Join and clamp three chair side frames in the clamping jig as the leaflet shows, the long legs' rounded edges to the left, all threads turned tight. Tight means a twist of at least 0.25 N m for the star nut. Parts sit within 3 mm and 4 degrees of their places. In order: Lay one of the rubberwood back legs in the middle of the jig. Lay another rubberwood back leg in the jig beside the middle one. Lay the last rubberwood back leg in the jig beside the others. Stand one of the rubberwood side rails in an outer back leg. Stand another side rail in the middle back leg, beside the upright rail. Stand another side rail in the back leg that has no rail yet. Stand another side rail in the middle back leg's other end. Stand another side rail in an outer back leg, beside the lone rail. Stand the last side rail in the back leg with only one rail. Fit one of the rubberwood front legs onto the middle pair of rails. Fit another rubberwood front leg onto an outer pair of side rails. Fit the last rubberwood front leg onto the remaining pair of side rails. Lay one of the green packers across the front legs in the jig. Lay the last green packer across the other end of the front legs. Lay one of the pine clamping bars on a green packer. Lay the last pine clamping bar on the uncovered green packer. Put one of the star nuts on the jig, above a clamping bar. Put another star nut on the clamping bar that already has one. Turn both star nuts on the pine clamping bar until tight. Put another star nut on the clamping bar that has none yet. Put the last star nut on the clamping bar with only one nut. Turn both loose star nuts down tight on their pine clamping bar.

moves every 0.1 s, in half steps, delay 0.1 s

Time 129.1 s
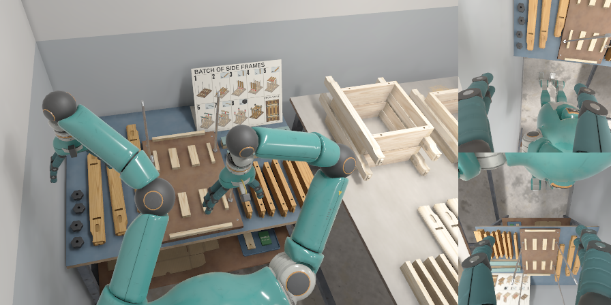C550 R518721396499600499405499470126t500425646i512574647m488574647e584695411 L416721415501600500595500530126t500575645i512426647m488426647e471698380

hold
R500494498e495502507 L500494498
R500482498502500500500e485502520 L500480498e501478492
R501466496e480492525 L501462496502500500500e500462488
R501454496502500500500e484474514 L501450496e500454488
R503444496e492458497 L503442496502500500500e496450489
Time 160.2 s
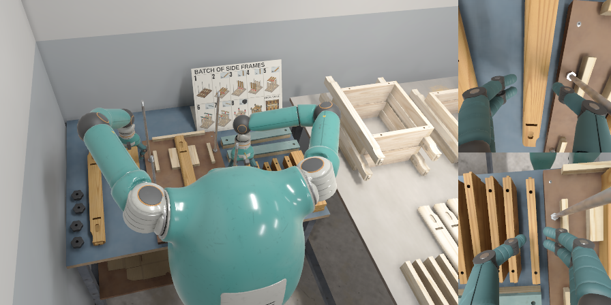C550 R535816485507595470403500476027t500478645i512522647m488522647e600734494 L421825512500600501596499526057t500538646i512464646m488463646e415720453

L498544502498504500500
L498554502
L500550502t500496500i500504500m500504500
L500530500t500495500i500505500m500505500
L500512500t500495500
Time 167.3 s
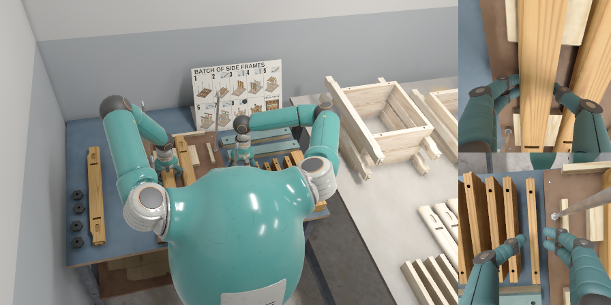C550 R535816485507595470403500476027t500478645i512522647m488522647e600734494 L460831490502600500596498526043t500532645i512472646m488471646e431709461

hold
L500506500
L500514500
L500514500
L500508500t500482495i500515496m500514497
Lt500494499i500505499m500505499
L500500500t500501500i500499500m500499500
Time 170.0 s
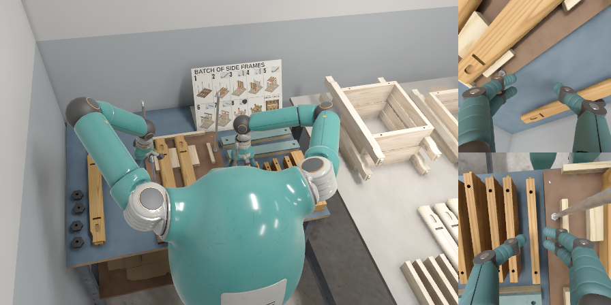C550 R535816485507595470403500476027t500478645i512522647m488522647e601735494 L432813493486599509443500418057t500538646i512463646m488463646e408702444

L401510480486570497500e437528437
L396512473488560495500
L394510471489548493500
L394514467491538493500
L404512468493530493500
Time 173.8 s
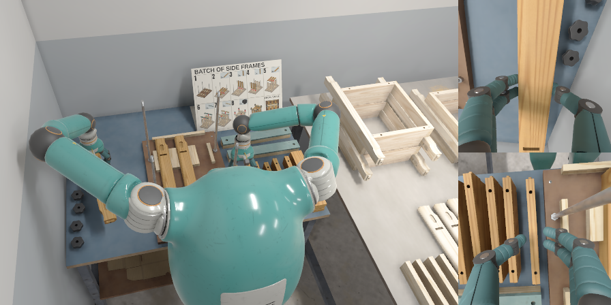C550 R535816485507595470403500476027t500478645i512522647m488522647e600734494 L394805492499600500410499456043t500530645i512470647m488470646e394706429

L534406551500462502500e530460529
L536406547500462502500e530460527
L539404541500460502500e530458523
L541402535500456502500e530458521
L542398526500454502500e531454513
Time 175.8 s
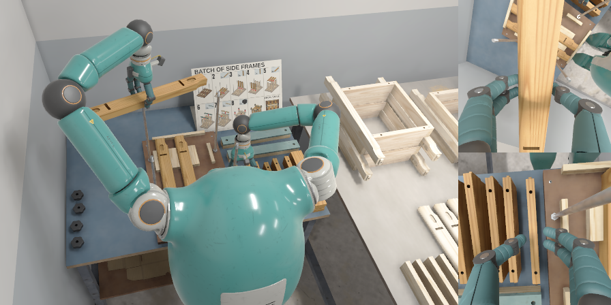C550 R535815485507595470403500476027t500478645i512522647m488522647e600734494 L448716485494600498568503427043t500530645i512470647m488470646e418660419

L568530504502456498500e524498526
L568550508502458498500e521506534
L565570511502462498500
L563580513504464498500
L557590515504468498500
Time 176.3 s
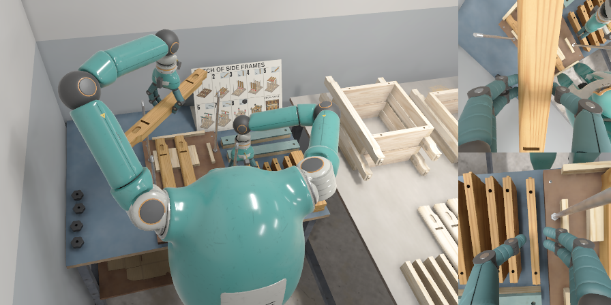C550 R535816485507595470403500476027t500478645i512522647m488522647e600734494 L467726485496600498591503459043t500530645i512470647m488470646e426659426

L551594514502472498500e536514545
L545598514502474498500e538516545
L543598514502476498500e544520548
L541600513502476498500
L541598513502478498500
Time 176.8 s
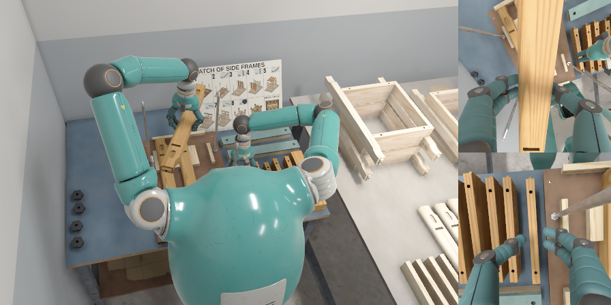C550 R535816485507595470403500476027t500478645i512522647m488522647e600734494 L481752489497600498599503485043t500530645i512470647m488470646e436663439

L539600513502478498500
L537600513502478498500e550540548
L537600513502480498500e552544546
L535600511502482498500e553552544
L533602511502482498500i500520494e551558542
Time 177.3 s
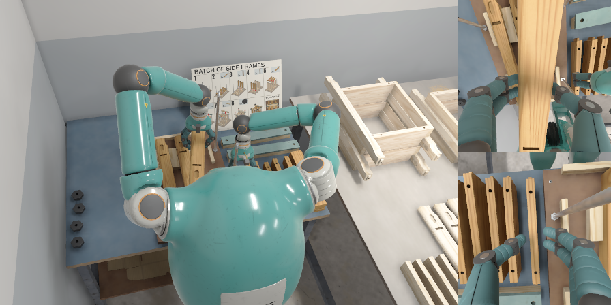C550 R535816485507595470403500476027t500478645i512522647m488522647e600734494 L492782493498600498600502507043t500530645i512470647m488470646e452678456

L531602513502482498500e551564538
L529606510502484498500
L529600510502484498500
L523600508502486500500
L518594505502490500500
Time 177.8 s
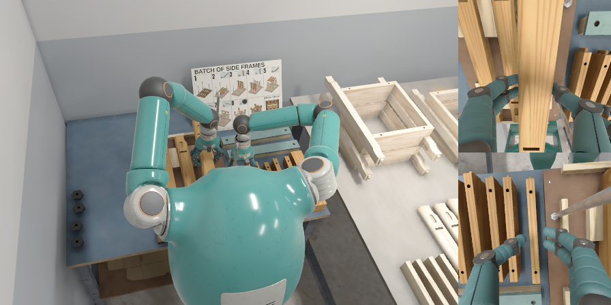C550 R535815485507595470403500476027t500478645i512522647m488522647e600733494 L500808496500600499598501521043t500530645i512470646m488470646e463693464

L510576503
L504556500
L500528502
L500508500
hold
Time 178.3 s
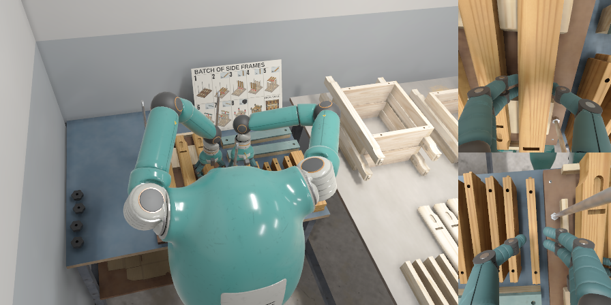C550 R535815485507595470403500476027t500478645i512522647m488522647e600733494 L502827497500600499597501526043t500530645i512470646m488470646e468709467

hold
hold
R498500504 L500496506 B498500500
R497500510 L497496512 B495500500
R497500516 L495498514500498500500 B492500500
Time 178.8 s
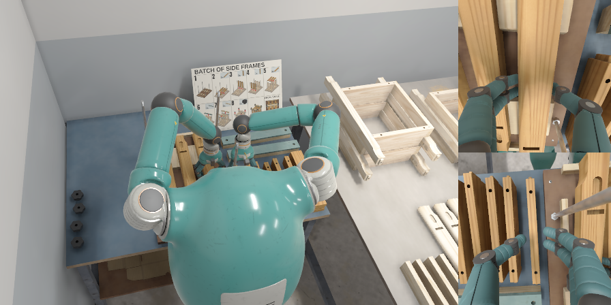C550 R535816485507595470403500476027t500478645i512522647m488522647e600734494 L502827497500600499597501526043t500530645i512470646m488470646e468709467

R494498520 L495498518e498506502 B490500500
R494498522 L494498524 B488500500
R494500526 L494496528 B486500500
R492500527 L494496528 B486500500
R492498523 L494496524 B486500500
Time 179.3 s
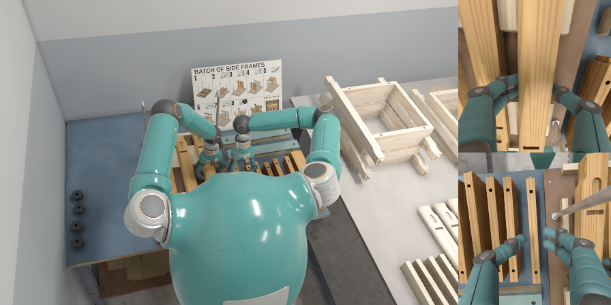C550 R535816486507595470403500476027t500478645i512522647m488522647e599734488 L502827497500600499596501526043t500530645i512470646m488470646e468713461

R494500524 L494498524 B487500500
R496500520 L496498520 B490501500
R497500514 L497498514 B493501500
R495500510 L497498510 B495500500
hold
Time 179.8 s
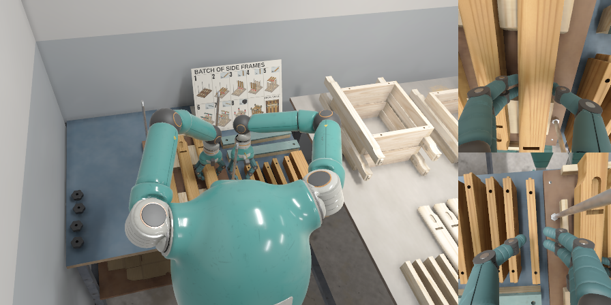C550 R535815485507595470403500476027t500478645i512522647m488522647e598734483 L502827496500600499596500526043t500530645i512470646m488470646e468715456

hold
hold
hold
hold
hold
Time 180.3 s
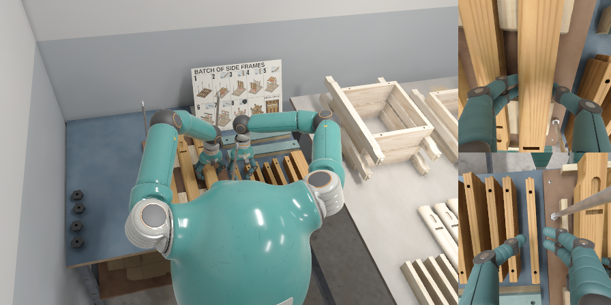C550 R535815485507595470403500476027t500478645i512522647m488522647e598734483 L502827496500600499596500526043t500530645i512470646m488470646e468716456

R504522498 L502500500506500500500
R506542498502498500500 L504502500510500499500
R506550498 L504504500512500499500t500477493
R502544500 L502502500512500499500
R500544500 L502502500
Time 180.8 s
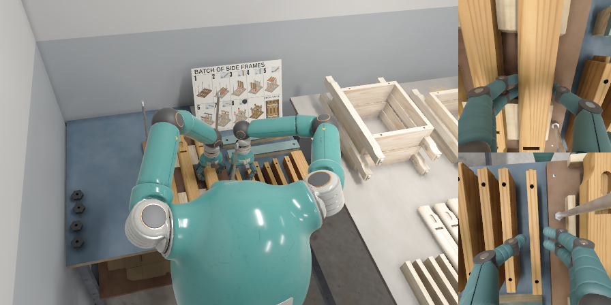C550 R536824485508595471403500475027t500478645i512522647m488522647e598738483 L503828497500600506596498526043t500530645i512470646m488470646e469714456

R500540500t500503501i500495500m500495500 L502502500
R500524500t500504501 L500506500
R498510500500500500500t500505500i500494500m500494500 L500508500
Rt500506500i500494500m500494500 L500508500
R500502498t500501500i500494500m500494500 L500508500
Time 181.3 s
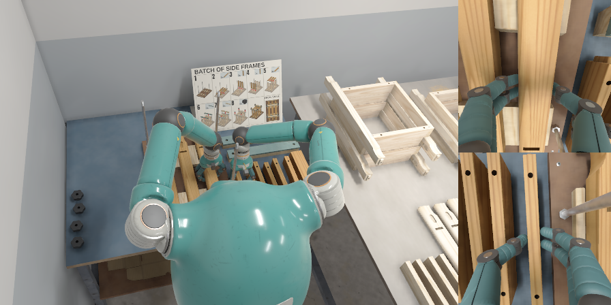C550 R536831485508595471403500475018t500481646i512517647m488517647e596743482 L503830497500600508596498526043t500531645i512470646m488470646e470714456

Rt500501500i500499500m500499500
Rt500510496i500494497m500494497 L500500500
Rt500520491i500488494m500488494
Rt500525487i500483492m500483492
Rt500523488 L500498500
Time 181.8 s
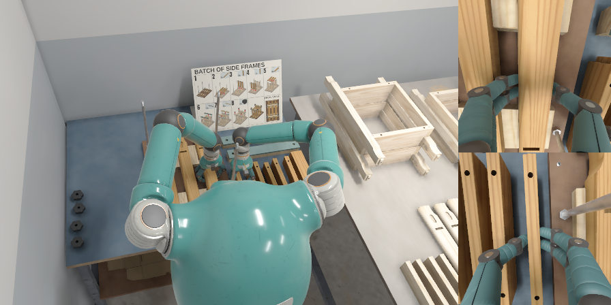C550 R536831485508595471403500475014t500484645i512514646m488514646e596743482 L503831497500600508596498526043t500531645i512470646m488470646e470715456

Ri500482493m500482493 L500506500
L500514500
Rt500522490 L500512500
L500508500t500482495i500515496m500514496
Lt500494499i500505499m500505499
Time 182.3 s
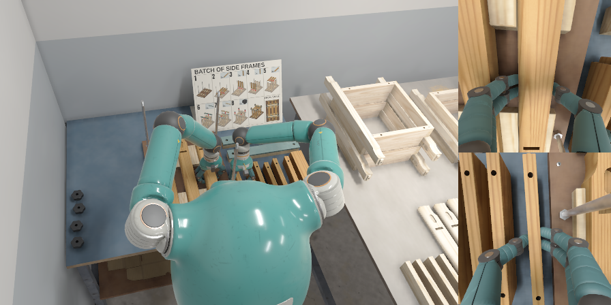C550 R536831485508595471403500475013t500484645i512515647m488515647e596743482 L503833497500600508596498526043t500531645i512470646m488471646e471717456

Lt500501500i500499500m500499500
L500502500t500502500i500498500m500498501
L500496500t500503500i500497500m500496501
L500474500t500504500i500496500m500495501
L498450500m500496500
L488440499
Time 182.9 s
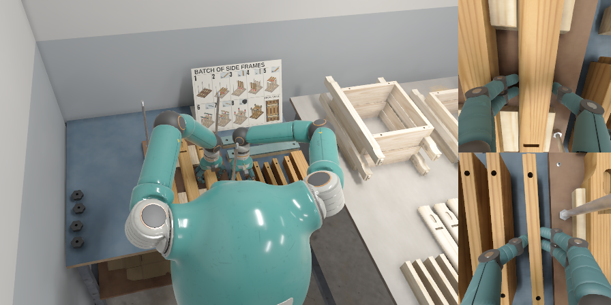C550 R536831485508595471403500475013t500484645i512514647m488514647e596744482 L503831496500600508596498526051t500535645i512467646m488467647e470716456

L476446498498500500500
L456442498e461448491
R500496500 L436436497496500500500e445440485
R500482500 L426428494e434438478
R500464500 L427428488496500498500e430442474
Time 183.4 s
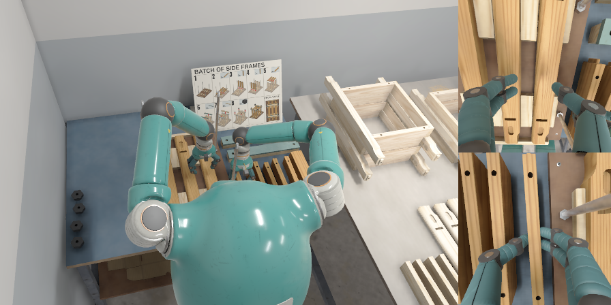C550 R536831485508595471403500475013t500484645i512514647m488514647e596743482 L494815496500600507596498526055t500537645i512465646m488464647e461701454

R500442502 L429422486496500500500
R502434498 L434426478496500500500
R508432503e518456503 L438420477496500500500
R518438503500500502500e524458500 L440418475
R536438507e545458494 L442418473496500500500
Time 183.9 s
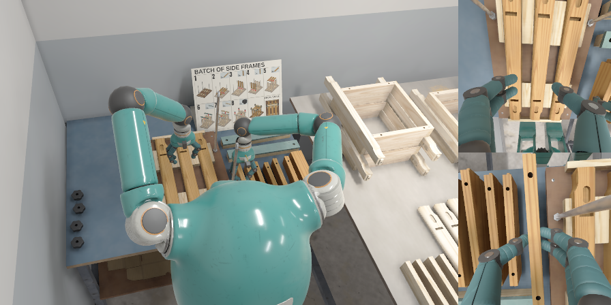C550 R536816485508595471403500475013t500484645i512514647m488514647e600735483 L475794492502600504596497526055t500537645i512465646m488464647e443684444

R553434508500500504500e559456485 L442418471e436458443
R562432507500500500500 L444416471496500502500e433470440
R560436505 L444414471
R548450504498500496500 L442420471496500502500e439482437
R534462503 L442420471e443486437
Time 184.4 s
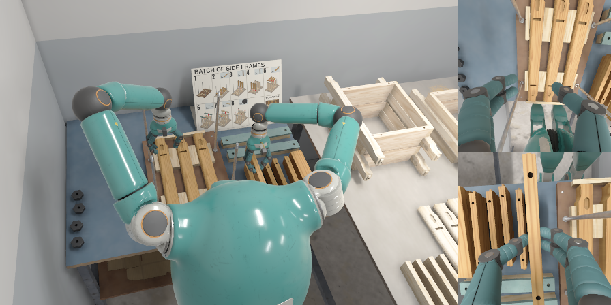C550 R550799487506596471403499476013t500484645i512514647m488514647e614723479 L460771484501600502596498526055t500537645i512465646m488464647e426673428

R518478501 L442422473e455484438
R508494501 L446428473498500502500
L458438478e470494453
L467458483e472506470
L481478492498500500500e483508487
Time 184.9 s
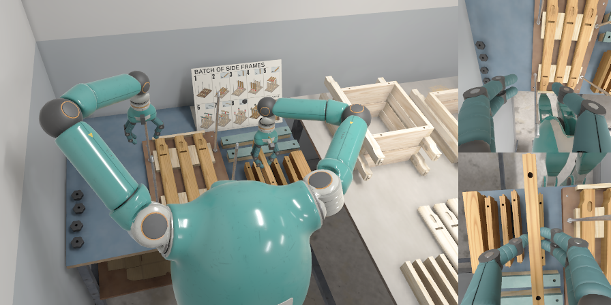C550 R554794487507595471403500476013t500484645i512514647m488514647e617720477 L446752477501600501597499526055t500537645i512465646m488464647e414670412

hold
hold
hold
B501500500
B508499499
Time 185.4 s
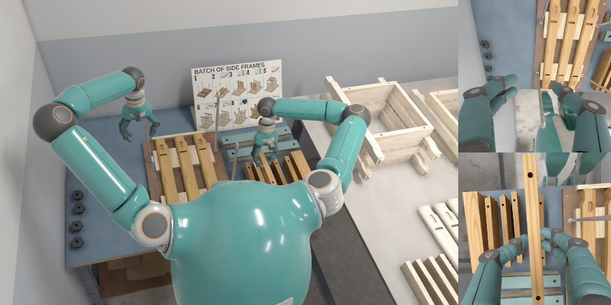C550 R554794487507595471403500476013t500484645i512514647m488514647e617720477 L443749476501600500597499526055t500537645i512465646m488464647e412671410

B516497497
B519497497
R500502506 B512498498
hold
L501494488
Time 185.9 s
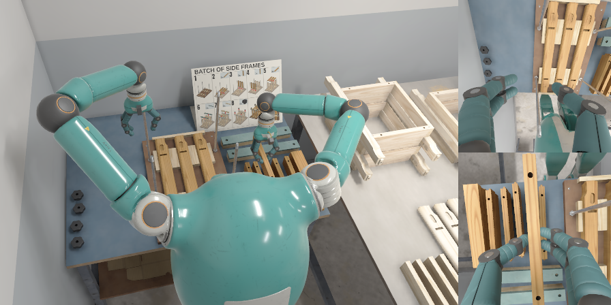C550 R554795495507595470403500477013t500484645i512514647m488514647e617720483 L443750485501600499597499525055t500537645i512465646m488464647e411671418

hold
hold
hold
hold
hold
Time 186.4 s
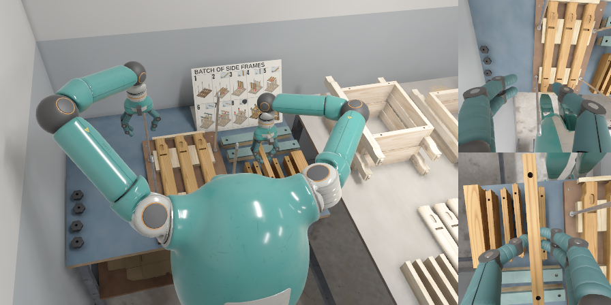C550 R554794493507595470403500476013t500484645i512514647m488514647e617720483 L444749483501600500597499525055t500537645i512465646m488464647e411671417

hold
hold
R490498505499492510500 L525500510500520500500t500497500i500503500m500503500
R477494506498484522500t500521490i500481491m500481491 L553496518500544500500t500488500i500511500m500512500
R467490510497474534500 L576494524500564500500t500488500i500512500
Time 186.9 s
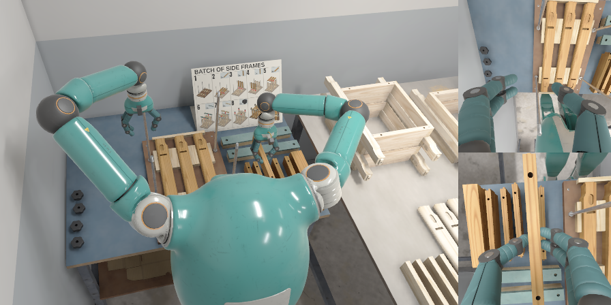C550 R553794493505595471403498474013t500484645i512514647m488514647e618720483 L445749483501600500598499520054t500536645i512465646m488464647e412671418

R461490511499466544500 L588494527500578500500t500497500i500502500m500502500
R459490513504462552500 L592496529500586500500t500490497i500508498m500508498e552504558
R459492513508462553500 L592496531500586500500t500497500i500501500m500502500
R459492513512462553500 L594494529500586500500t500489497i500508498m500509498
R457492513516462551500 L590496529498584500500t500502501i500501501m500501501
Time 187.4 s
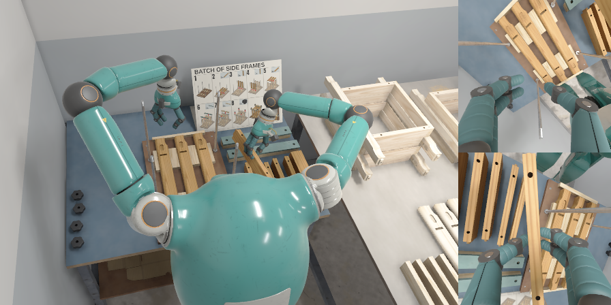C550 R543792497476592469424463447013t500484645i512514646m488514646e622725480 L468747491501600500587499451029t500522644i512476646m488476646e424672433

R455492513520464552500 L586496529500582500500t500497500i500503500m500503500e558516550
R453492511522464552500 L580496526500576500500t500505502i500498501m500498501e559514543
R451492510524468554500 L567496521500560500500t500503501i500499501
R447488512528470554500e505540488 L549496514500540500500
R439492507528474554500 L525502508500522498500
